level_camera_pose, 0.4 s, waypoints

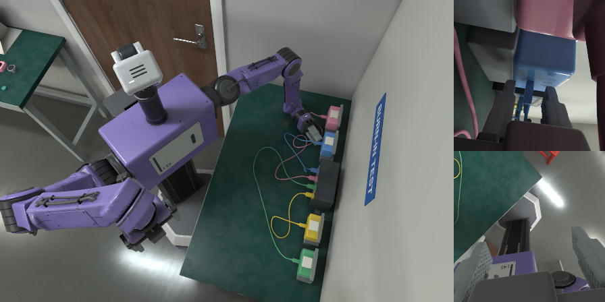R -195 752 160, 0 100 0, -76 0 -65, 94. L 343 1320 673, 46 0 -89, 0 -100 0, 32. Base. Camera 1381, -4 90 43, 100 5 0
R451688290500600500424500435094 L586830418546500411500400500032 B500500500

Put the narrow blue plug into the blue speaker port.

L585830420547500412500400500032
